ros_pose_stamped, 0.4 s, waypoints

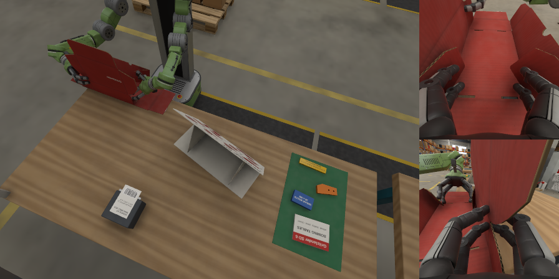R 665 -98 888, 30 94 -14, 95 -29 11, 0, tips 19 -4 145, 18 8 146, -18 8 143, -18 -6 146. L 589 125 837, 0 -82 -58, -100 0 0, 108, tips 18 63 145, 18 -61 146, -18 -56 147, -18 56 146. Base. Camera 1162 740 1716, -43 -12 -89, -36 93 4
right_pose: {position: {x: 0.6651, y: -0.0981, z: 0.8882}, orientation: {x: -0.583, y: -0.477, z: -0.552, w: 0.357}}
right_gripper: {position: 0.0000}
right_thumb: {thumb_x: 0.0188, thumb_y: -0.0043, thumb_z: 0.1450}
right_index: {index_x: 0.0184, index_y: 0.0076, index_z: 0.1463}
right_middle: {middle_x: -0.0184, middle_y: 0.0083, middle_z: 0.1429}
right_ring: {ring_x: -0.0184, ring_y: -0.0060, ring_z: 0.1464}
left_pose: {position: {x: 0.5891, y: 0.1251, z: 0.8371}, orientation: {x: 0.627, y: -0.628, z: 0.325, w: 0.327}}
left_gripper: {position: 0.1080}
left_thumb: {thumb_x: 0.0177, thumb_y: 0.0625, thumb_z: 0.1452}
left_index: {index_x: 0.0184, index_y: -0.0614, index_z: 0.1463}
left_middle: {middle_x: -0.0184, middle_y: -0.0558, middle_z: 0.1467}
left_ring: {ring_x: -0.0184, ring_y: 0.0560, ring_z: 0.1464}
base: {forward: 0.0000, left: 0.0000, turn_left: 0.000}

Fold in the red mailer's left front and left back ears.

right_pose: {position: {x: 0.6653, y: -0.0972, z: 0.8823}, orientation: {x: -0.590, y: -0.481, z: -0.545, w: 0.351}}
right_thumb: {thumb_x: 0.0174, thumb_y: 0.0114, thumb_z: 0.1377}
right_index: {index_x: 0.0194, index_y: -0.0337, index_z: 0.1143}
right_middle: {middle_x: -0.0174, middle_y: -0.0187, middle_z: 0.1226}
right_ring: {ring_x: -0.0174, ring_y: 0.0211, ring_z: 0.1294}
left_pose: {position: {x: 0.5887, y: 0.0968, z: 0.8364}, orientation: {x: 0.627, y: -0.628, z: 0.325, w: 0.327}}
left_gripper: {position: 0.1044}
left_thumb: {thumb_x: 0.0184, thumb_y: 0.0572, thumb_z: 0.1464}
left_index: {index_x: 0.0184, index_y: -0.0606, index_z: 0.1469}
left_middle: {middle_x: -0.0184, middle_y: -0.0529, middle_z: 0.1467}
left_ring: {ring_x: -0.0184, ring_y: 0.0531, ring_z: 0.1473}
base: {forward: 0.0001, left: 0.0000, turn_left: 0.000}
